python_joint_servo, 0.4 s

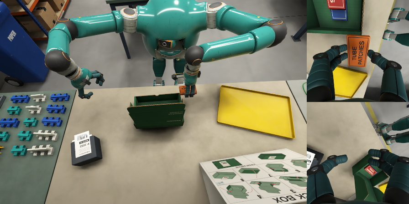R joints 119 86 -73 84 113 -109 -118, 499 -359 207, -15 9 -98, -83 52 18, 44, tips 0 -31 130, 12 30 131, -12 30 131. L joints 128 59 -82 110 108 -87 83, 451 86 127, 0 1 -100, -100 -8 0, 45, tips 0 31 145, 12 -31 146, -12 -31 147. Torso joints 385. Base. Camera 862 -14 785, -45 -10 -89, -5 100 -9
right.servo_j([2.078, 1.498, -1.274, 1.470, 1.977, -1.899, -2.054])
right.gripper.move(0.044)
right.move_thumb(0.000, -0.031, 0.130)
right.move_index(0.012, 0.030, 0.131)
right.move_middle(-0.012, 0.030, 0.131)
left.servo_j([2.228, 1.027, -1.438, 1.918, 1.878, -1.519, 1.443])
left.gripper.move(0.045)
left.move_thumb(0.000, 0.031, 0.145)
left.move_index(0.012, -0.031, 0.146)
left.move_middle(-0.012, -0.031, 0.147)
torso.move(0.385)
base.move(0.000, 0.000, 0.000)

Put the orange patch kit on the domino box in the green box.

right.servo_j([2.079, 1.499, -1.273, 1.470, 1.977, -1.900, -2.054])
left.servo_j([2.260, 0.733, -1.432, 1.689, 1.864, -1.518, 1.512])
left.gripper.move(0.030)
left.move_thumb(0.000, 0.022, 0.143)
left.move_index(0.012, -0.025, 0.145)
left.move_middle(-0.012, -0.025, 0.145)
